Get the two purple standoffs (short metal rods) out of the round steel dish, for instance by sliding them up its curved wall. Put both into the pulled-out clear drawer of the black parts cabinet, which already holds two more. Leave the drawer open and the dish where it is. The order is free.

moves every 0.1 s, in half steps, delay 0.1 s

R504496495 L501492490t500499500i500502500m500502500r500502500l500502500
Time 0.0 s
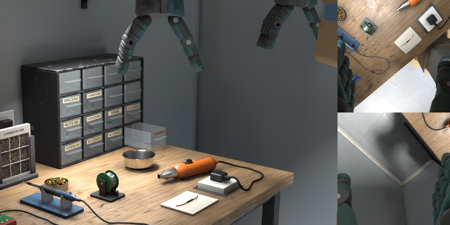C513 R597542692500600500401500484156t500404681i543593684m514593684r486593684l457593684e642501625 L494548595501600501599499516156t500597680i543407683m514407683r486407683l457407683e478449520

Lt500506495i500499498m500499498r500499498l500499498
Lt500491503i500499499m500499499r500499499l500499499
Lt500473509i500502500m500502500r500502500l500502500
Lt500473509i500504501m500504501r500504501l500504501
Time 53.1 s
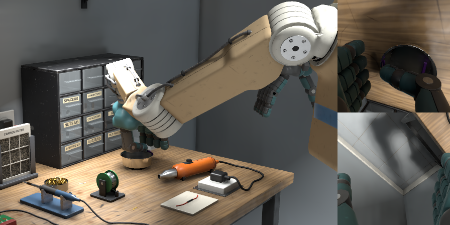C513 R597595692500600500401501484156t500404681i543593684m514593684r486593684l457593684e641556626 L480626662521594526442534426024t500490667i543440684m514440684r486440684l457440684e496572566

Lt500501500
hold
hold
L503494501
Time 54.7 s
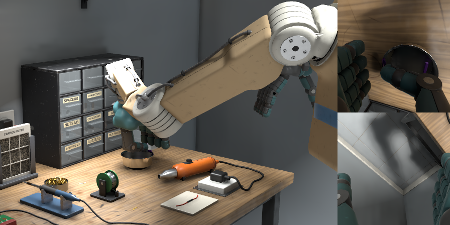C513 R597595692500600500401501484156t500404681i543593684m514593684r486593684l457593684e641556626 L481626663522594527439535429025t500491667i543440684m514440684r486440684l457440684e496572567

L506496499498514501500
L507496496498514501500t500501500
L505494497499512503500
L504496495499510503500
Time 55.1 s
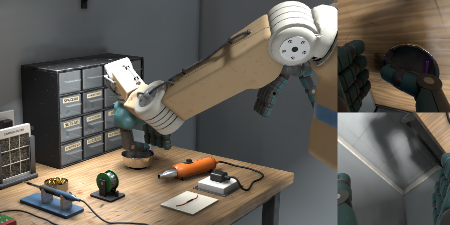C513 R597595692500600500401501484156t500404681i543593684m514593684r486593684l457593684e641556626 L481626663525594524432535435025t500491667i543440684m514440684r486440684l457440684e497570570

hold
L502496496500502500500
hold
hold
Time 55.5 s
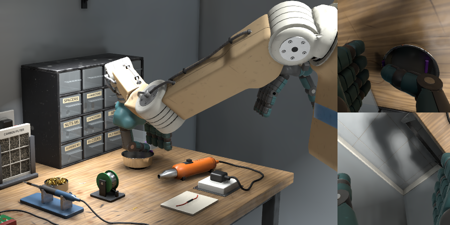C513 R597595692500600500401501484156t500404681i543593684m514593684r486593684l457593684e641556626 L482626663526594522429534439026t500492667i543440684m514440684r486440684l457440684e497570571

hold
L503494498
hold
L503492498
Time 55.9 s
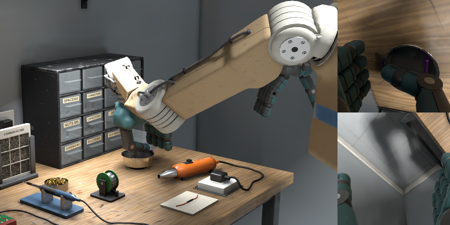C513 R597595692500600500401501484156t500404681i543593684m514593684r486593684l457593684e641556626 L482626663526594522429534439026t500492667i543440684m514440684r486440684l457440684e497570571

L504492500
L504492500
L506494499
hold
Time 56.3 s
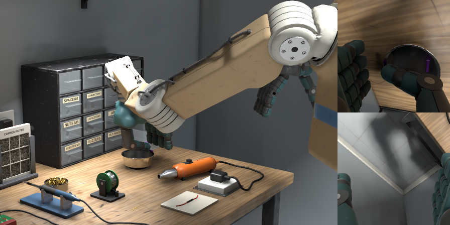C513 R597595692500600500401500484156t500404681i543593684m514593684r486593684l457593684e641556626 L482625663526594522429534439026t500492667i543440684m514440684r486440684l457440684e497570571

L505496497
hold
hold
hold
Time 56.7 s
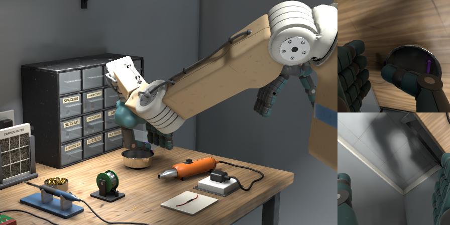C513 R597595692500600500401501484156t500404681i543593684m514593684r486593684l457593684e641556626 L483625663526594522429534439026t500492667i543440684m514440684r486440684l457440684e498570571

hold
L503496498498500501500
L504496495
L504496495499500503500
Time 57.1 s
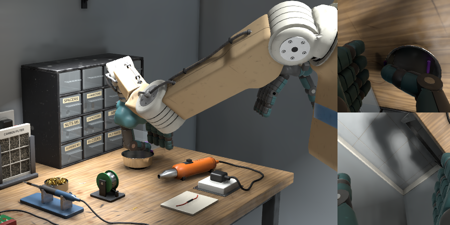C513 R597595692500600500401501484156t500404681i543593684m514593684r486593684l457593684e641556626 L483625663525594522429533439026t500492667i543440684m514440684r486440684l457440684e498570571

L502496496
hold
hold
Li500509500m500509500r500509500l500509500
hold
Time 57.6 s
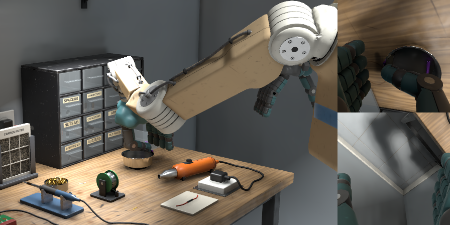C513 R597595692500600500401501484156t500404681i543593684m514593684r486593684l457593684e641556626 L483625663524595521428532438026t500492667i543440684m514440684r486440684l457440684e498571571

Li500509500m500509500r500509500l500509500
Li500509500m500509500r500509500l500509500
Li500508500m500508500r500508500l500508500
Li500507500m500507500r500507500l500507500
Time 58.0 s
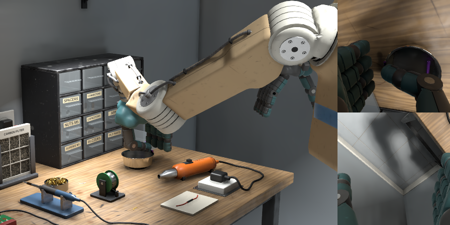C513 R597595692500600500401501484156t500404681i543593684m514593684r486593684l457593684e641556626 L483625663524595521428532438016t500492667i543450684m514450684r486450684l457450684e498571571

Li500507500m500507500r500507500l500507500
hold
hold
hold
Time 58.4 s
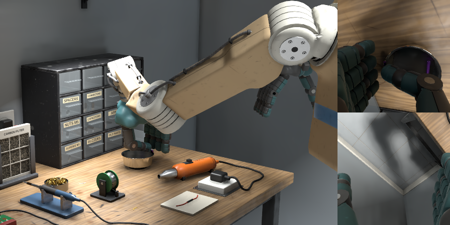C513 R597595692500600500401500484156t500404681i543593684m514593684r486593684l457593684e641556626 L483625663524595521428532438008t500492667i543458684m514458684r486458684l457458684e498571571

hold
Li500503501m500503501r500503501l500503501
hold
Li500504501m500504501r500504501l500504501
Li500505500m500505500r500505500l500505500
Li500505500m500505500r500505500l500505500
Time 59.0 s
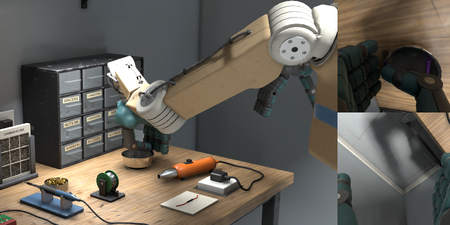C513 R597595692500600500401500484156t500404681i543593684m514593684r486593684l457593684e641556626 L483625663524595521428532438003t500492667i543463685m514463685r486463685l457463685e498571571

Li500505500m500505500r500505500l500505500
Li500505500m500505500r500505500l500505500
Li500505500m500505500r500505500l500505500
Li500506500m500506500r500506500l500506500
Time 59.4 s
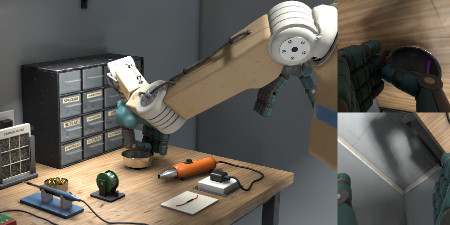C513 R597595692500600500401500484156t500404681i543593684m514593684r486593684l457593684e641556626 L483625663524595521428532438000t500492667i543469685m514469685r486469685l457469685e498571571

Li500506500m500506500r500506500l500506500
Li500506499m500506499r500506499l500506499
Li500507499m500507499r500507499l500507499
Li500507498m500507498r500507498l500507498
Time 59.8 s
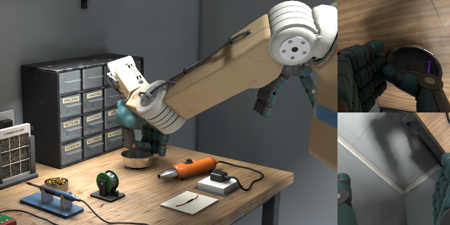C513 R597595692500600500401500484156t500404681i543593684m514593684r486593684l457593684e641556626 L483625663524595521428532438000t500493668i543474685m514474685r486474685l457474685e498571571

Li500508498m500508498r500508498l500508498
Li500508498m500508498r500508498l500508498
Li500508498m500508498r500508498l500508498
Li500508497m500508497r500508497l500508497
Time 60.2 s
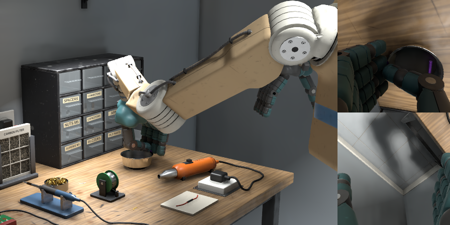C513 R597595692500600500401500484156t500404681i543593684m514593684r486593684l457593684e641556626 L483625663525595522428533439000t500495669i543477684m514477684r486477684l457477684e498570571

Li500508497m500508497r500508497l500508497
hold
Lt500498499
Li500507498m500507498r500507498l500507498
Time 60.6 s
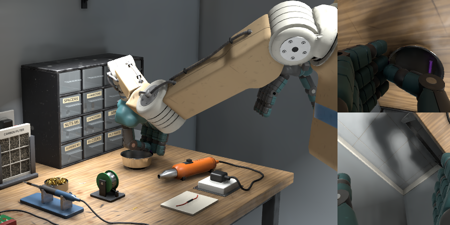C513 R597595692500600500401500484156t500404681i543593684m514593684r486593684l457593684e641556626 L483625663525594522428533439000t500496669i543479684m514479684r486479684l457479684e498570571

hold
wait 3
L502498496
L503496498
L504494500
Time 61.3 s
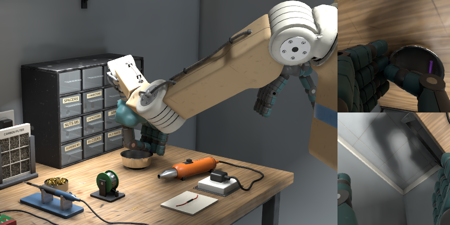C513 R597595692500600500401501484156t500404681i543593684m514593684r486593684l457593684e641556626 L483624663525595522428533439000t500497669i543480683m514480683r486480683l457480683e498570572

L506492499
L507488500
L507486500
hold
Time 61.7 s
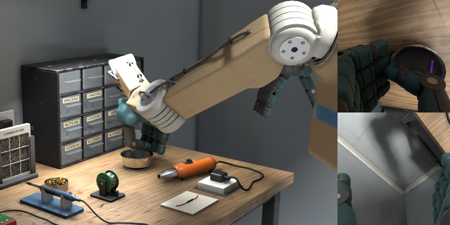C513 R597595692500600500401501484156t500404681i543593684m514593684r486593684l457593684e641556626 L484623664524595521428532438000t500498670i543481683m514481683r486481683l457481683e498570572

Li500499500m500499500r500499500l500499500
Li500499501m500499501r500499501l500499501
Li500499501m500499501r500499501l500499501
L503490498
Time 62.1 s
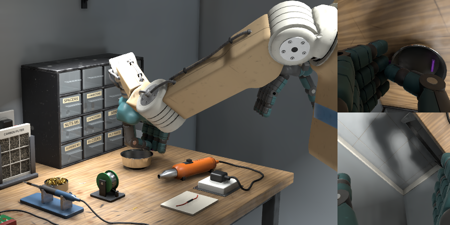C513 R597595692500600500401501484156t500404681i543593684m514593684r486593684l457593684e641556626 L484623664524595521428532438000t500497670i543479684m514479684r486479684l457479684e498570572

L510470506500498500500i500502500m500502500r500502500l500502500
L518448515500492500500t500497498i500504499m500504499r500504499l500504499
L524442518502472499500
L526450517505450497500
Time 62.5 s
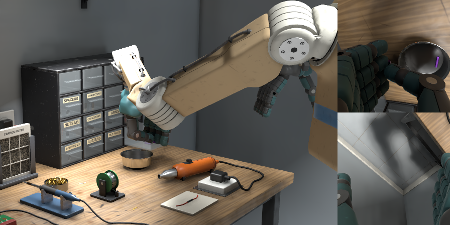C513 R597595692500600500401501484156t500404681i543593684m514593684r486593684l457593684e641556626 L487615667522594524434533432000t500497670i543480684m514480684r486480684l457480684e497569573

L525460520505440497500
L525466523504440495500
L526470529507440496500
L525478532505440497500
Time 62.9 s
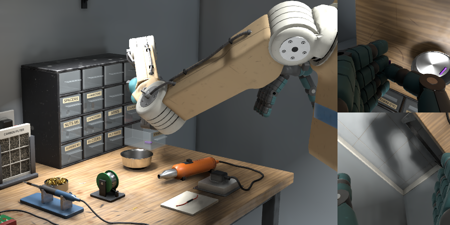C513 R597595692500600500401501484156t500404681i543593684m514593684r486593684l457593684e641556626 L491608672513593534466536413000t500497670i543481684m514481684r486481684l457481684e498571571

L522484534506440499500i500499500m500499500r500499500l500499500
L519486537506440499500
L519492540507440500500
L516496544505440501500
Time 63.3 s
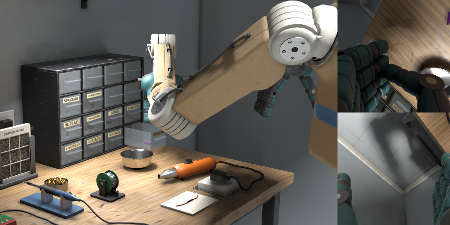C513 R597595692500600500401501484156t500404681i543593684m514593684r486593684l457593684e641556626 L495606681494591540514541410000t500495669i543480684m514480684r486480684l457480684e507576578

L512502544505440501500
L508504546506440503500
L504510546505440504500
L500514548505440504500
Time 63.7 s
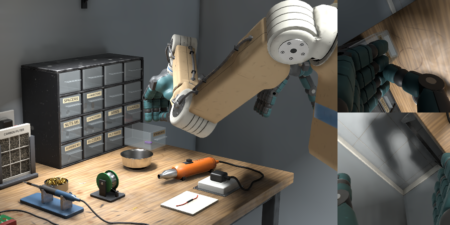C513 R597595692500600500401501484156t500404681i543593684m514593684r486593684l457593684e641556626 L496608692475590536552544426000t500495669i543480684m514480684r486480684l457480684e521577590

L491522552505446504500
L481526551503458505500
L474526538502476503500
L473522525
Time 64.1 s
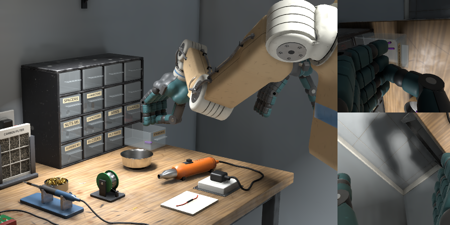C513 R597595692500600500401500484156t500404681i543593684m514593684r486593684l457593684e641556626 L493613702463589527571546446000t500495669i543480684m514480684r486480684l457480684e529570601

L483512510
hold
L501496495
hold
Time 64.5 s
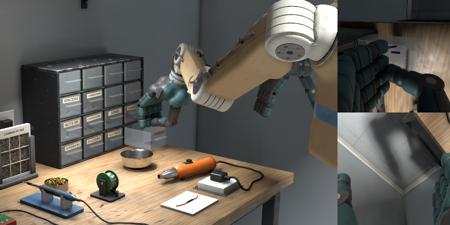C513 R597595692500600500401501484156t500404681i543593684m514593684r486593684l457593684e641556626 L490616705462589527571546447000t500495669i543480684m514480684r486480684l457480684e530565604

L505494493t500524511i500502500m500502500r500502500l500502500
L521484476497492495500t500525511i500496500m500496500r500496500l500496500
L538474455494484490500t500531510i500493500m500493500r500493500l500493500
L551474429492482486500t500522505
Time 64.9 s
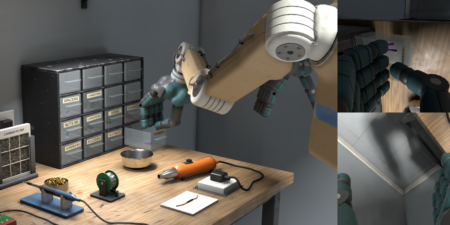C513 R597595692500600500401501484156t500404681i543593684m514593684r486593684l457593684e641556626 L494613700464590524576543451011t500514678i543477684m514477684r486477684l457477684e530568603

L558486409491480484500
L557502400490478483500
L555514399490478483500
L554530402489476481500
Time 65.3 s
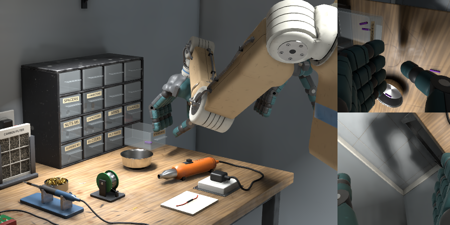C513 R597595692500600500401500484156t500404681i543593684m514593684r486593684l457593684e641556626 L505613680472595514587532461028t500528680i543474684m514474684r486474684l457474684e529580592

L551540408489476481500
L540540433490480483500
L527534459494484485500
L515520482
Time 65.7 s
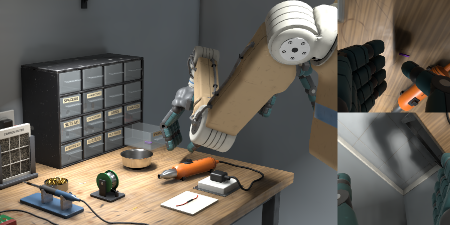C513 R597595692500600500401500484156t500404681i543593684m514593684r486593684l457593684e641556626 L513621666481598506594520472029t500528680i543474684m514474684r486474684l457474684e529587585

hold
L503496498
L502496496499500498500
hold
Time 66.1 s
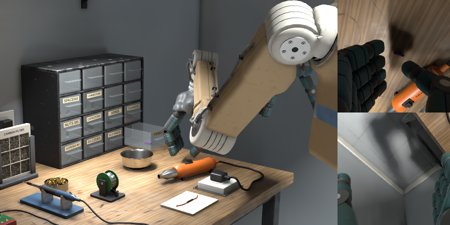C513 R597595692500600500401500484156t500404681i543593684m514593684r486593684l457593684e641556626 L514623664483598505595517474029t500528680i543474684m514474684r486474684l457474684e529588584

hold
L503506498498498497500
L504518500498498492500
L503524498498500492500
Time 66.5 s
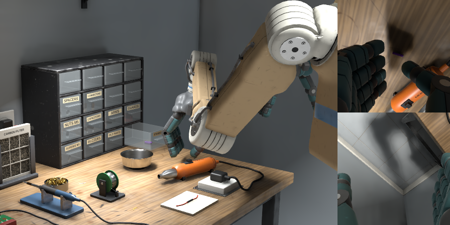C513 R597595692500600500401500484156t500404681i543593684m514593684r486593684l457593684e641556626 L514625664486599503596514475029t500528680i543474684m514474684r486474684l457474684e528587584

L501522497499500491500
L501518497499500491500
L502510499
L503504498
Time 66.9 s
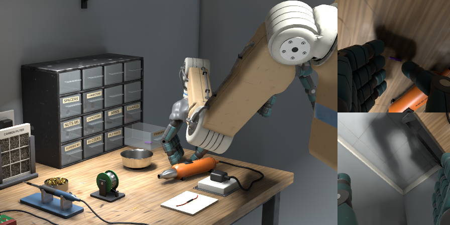C513 R597595692500600500401500484156t500404681i543593684m514593684r486593684l457593684e641556626 L514630664492600502596508475029t500528680i543474684m514474684r486474684l457474684e527587583

L503500498
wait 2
Lt500498501i500504500m500504500r500504500l500504500
L502498499t500496501i500506500m500506500r500506500l500506500
Lt500495500i500506500m500506500r500506500l500506500
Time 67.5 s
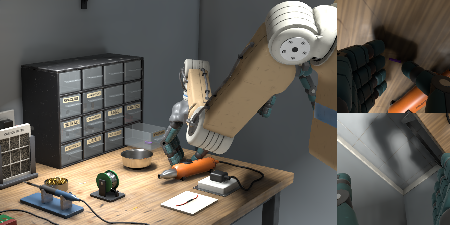C513 R597595692500600500401500484156t500404681i543593684m514593684r486593684l457593684e641556626 L514631664492600502596509475028t500528680i543474684m514474684r486474684l457474684e527587583

Lt500494500i500506500m500506500r500506500l500506500
L501498497t500494500i500506500m500506500r500506500l500506500
Lt500494500i500506500m500506500r500506500l500506500
Lt500494500i500506500m500506500r500506500l500506500
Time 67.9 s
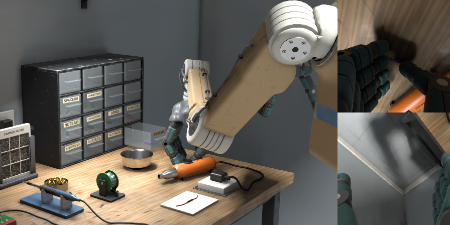C513 R597595692500600500401500484156t500404681i543593684m514593684r486593684l457593684e641556626 L514631664492600502596508475014t500522681i543483684m514483684r486483684l457483684e527587583

Lt500494500i500506500m500506500r500506500l500506500
Lt500494500i500506500m500506500r500506500l500506500
Lt500494500i500506500m500506500r500506500l500506500
Lt500494500
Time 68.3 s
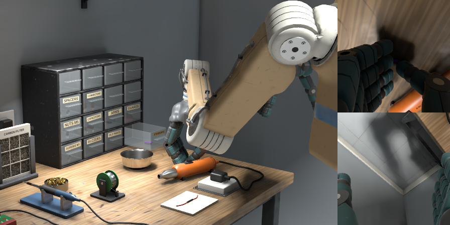C513 R597595692500600500401500484156t500404681i543593684m514593684r486593684l457593684e641556626 L514631664492600502596508475001t500517681i543490684m514490684r486490684l457490684e527587583

Lt500499499i500501499m500501499r500501499l500501499
Lt500496498i500502499m500502499r500502499l500502499
Lt500492496i500504498m500504498r500504498l500504498
Lt500489495i500505498m500505498r500505498l500505498
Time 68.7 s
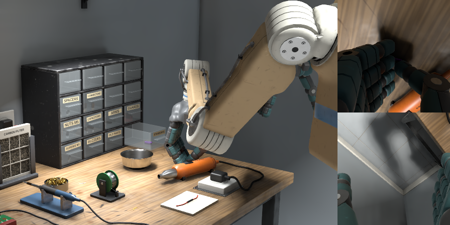C513 R597595692500600500401500484156t500404681i543593684m514593684r486593684l457593684e641556626 L514631664492600502596509475000t500515681i543491684m514491684r486491684l457491684e527587583

hold
hold
L503490498
L503486498
L502488499
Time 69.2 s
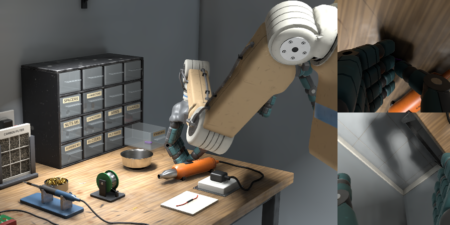C513 R597595692500600500401500484156t500404681i543593684m514593684r486593684l457593684e641556626 L514630664492600502596509475000t500515680i543491684m514491684r486491684l457491684e527587583

hold
hold
L498472501499502503500
L495448507500504504500
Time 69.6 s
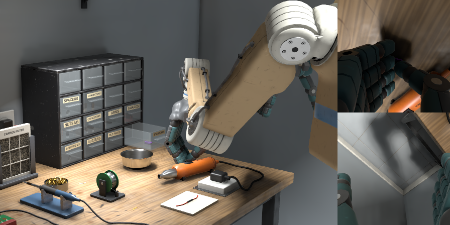C513 R597595692500600500401500484156t500404681i543593684m514593684r486593684l457593684e641556626 L514630664492600502596509475000t500515680i543491684m514491684r486491684l457491684e527587583

L489432520503510510500
L482432529505516516500
L476436542506520518500
L469446550506520518500
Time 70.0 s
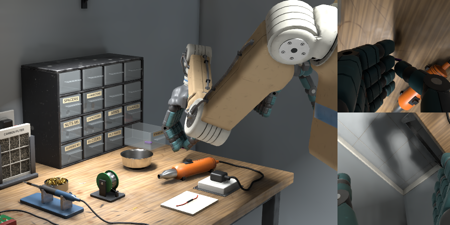C513 R597595692500600500401501484156t500404681i543593684m514593684r486593684l457593684e641556626 L511617669485599505593516468000t500515680i543491684m514491684r486491684l457491684e526583588

L464458558508518518500
L461466560508518518500
L459476561509518516500
L457484562509518516500
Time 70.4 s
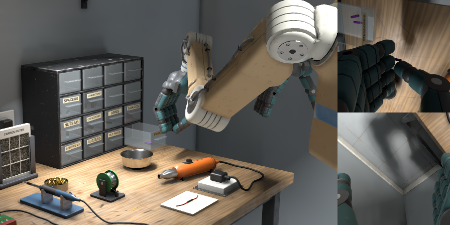C513 R597595692500600500401500484156t500404681i543593684m514593684r486593684l457593684e641556626 L503609682474596513585529456000t500515680i543491684m514491684r486491684l457491684e526575595

L455494561512518516500
L455500561512518516500
L451510559509512511500
L451516554506506506500
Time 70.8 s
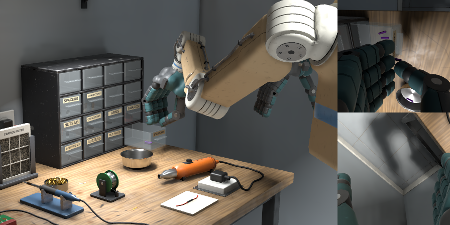C513 R597595692500600500401501484156t500404681i543593684m514593684r486593684l457593684e641556626 L493608696467592522575540447000t500515680i543491684m514491684r486491684l457491684e527568601

L461518537
L474514520
L489506504
hold
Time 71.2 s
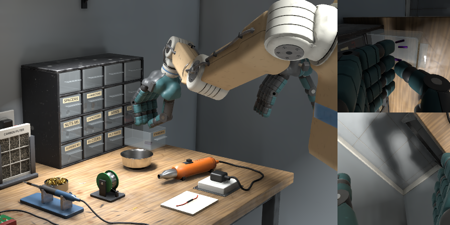C513 R597595692500600500401501484156t500404681i543593684m514593684r486593684l457593684e641556626 L484612706465590524573543446000t500515680i543491684m514491684r486491684l457491684e527557608

hold
hold
L504500495
L504502495t500494497i500501499m500501499r500501499l500501499
